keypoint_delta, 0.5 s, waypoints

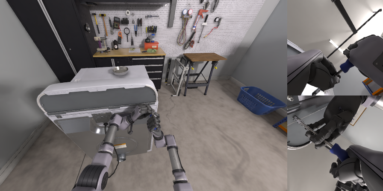R 86 419 334, 39 -91 16, -92 -39 1, 0, tips 27 62 110, 22 40 64, 5 38 63, -11 35 59, -27 36 56. L 54 480 404, 98 3 18, -3 100 0, 0, tips 15 -46 123, 21 -52 126, 5 -47 124, -11 -50 121, -30 -54 109. Base. Head 0 40. Camera 1385, 0 64 77, 100 0 0

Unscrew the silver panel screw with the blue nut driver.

R516501516425473447422486446t502520481i500503496m500508501r500506499l500502492 L491501501499506501499497501t507462475i498529486m500509494r500504498l499500500 B500500500
